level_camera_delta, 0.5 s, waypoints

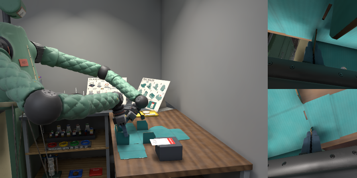R -51 438 1166, 26 97 1, 4 0 -100, 2. L -92 461 1387, -66 74 -10, 15 0 -99, 2. Base. Camera 503, 0 15 99, 100 2 0

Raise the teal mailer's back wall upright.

R500500501500500500498 L500502501499500502538 B500500500
